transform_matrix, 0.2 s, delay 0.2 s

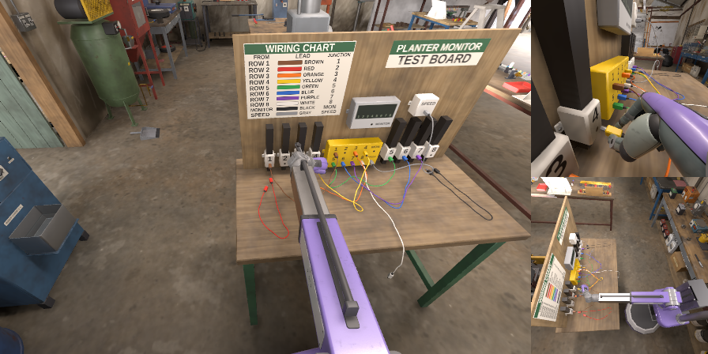R 880 -266 937, 59 -17 -79, -15 -98 10, 0, tips 17 35 122, 16 60 122, 7 32 69, -8 28 63, -17 31 56. Base. Camera 39 155 1692, 72 -14 -67, -19 -98 0
matrix: 0.796 -0.152 0.586 0.880 -0.062 -0.983 -0.172 -0.266 0.602 0.100 -0.792 0.937; gripper: 0.000; thumb: 0.017 0.035 0.122; index: 0.016 0.060 0.122; middle: 0.007 0.032 0.069; ring: -0.008 0.028 0.063; little: -0.017 0.031 0.056
base: 0.000 0.000 0.000

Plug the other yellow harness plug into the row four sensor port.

matrix: 0.802 -0.151 0.578 0.886 -0.063 -0.983 -0.170 -0.265 0.594 0.100 -0.798 0.935; thumb: 0.019 0.051 0.116; index: 0.018 0.047 0.118; ring: -0.009 0.029 0.063; little: -0.017 0.031 0.057
